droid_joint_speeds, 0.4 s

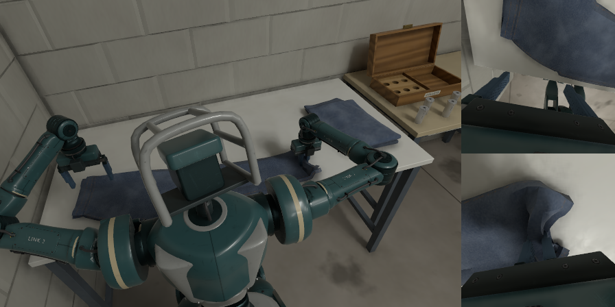R joints 83 82 -86 103 -92 87 20, 402 -447 818, 1 0 -100, 0 -100 0, 14. L joints 119 71 -88 112 113 -115 46, 350 336 1020, -4 0 -100, 0 -100 0, 110. Torso joints 269. Base. Camera -371 0 1673, 73 -13 -67, -24 -97 -7

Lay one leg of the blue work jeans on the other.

[0.04, 0.01, 0.05, -0.01, 0.08, 0.06, -0.01, 0.93, 0.00, 0.01, 0.00, 0.00, 0.00, 0.00, 0.00, 0.00, 0.000, 0.000, 0.000, 0.000]
